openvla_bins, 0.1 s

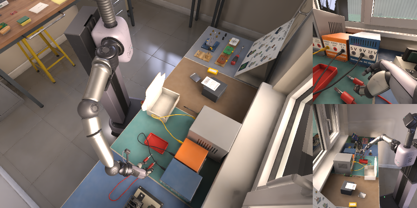R -40 327 934, 48 -7 88, 75 56 -36, 18, tips 13 18 104, 13 61 106, 6 36 63, -8 34 56. Base. Camera 1003, -4 -51 -86

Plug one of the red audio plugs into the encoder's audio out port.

129 130 132 128 128 128 58 128 128 128 128 128 128 128 128 128 128 128 128 128 128 128
